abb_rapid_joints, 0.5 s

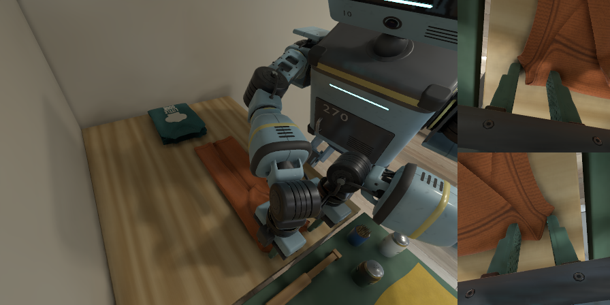R joints 121 -11 -106 49 -79 80 -110, 570 80 16, -1 -3 -100, 18 98 -3, 32. L joints 115 35 -96 120 77 -80 76, 432 103 15, 8 -7 -99, -17 -98 5, 32. Torso joints 355. Base. Camera 824 160 536, -52 -52 -68, -75 65 8
T_ROB_R: MoveAbsJ [121.4,-11.5,-106.3,49.2,-79.2,80.0,-110.0], vmax, fine, tool0;
T_ROB_R: g_MoveTo 32.2;
T_ROB_L: MoveAbsJ [115.2,35.1,-95.7,119.7,77.3,-80.3,76.1], vmax, fine, tool0;
T_ROB_L: g_MoveTo 32.4;
Set_torso [354.8];
Set_base [0.0,0.0,0.0];

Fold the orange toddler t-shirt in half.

T_ROB_R: MoveAbsJ [121.4,-9.6,-106.4,51.7,-79.3,79.3,-109.3], vmax, fine, tool0;
T_ROB_R: g_MoveTo 19.7;
T_ROB_L: MoveAbsJ [114.9,33.5,-95.7,118.6,77.7,-80.9,76.6], vmax, fine, tool0;
T_ROB_L: g_MoveTo 18.0;
Set_base [0.1,0.0,0.0];
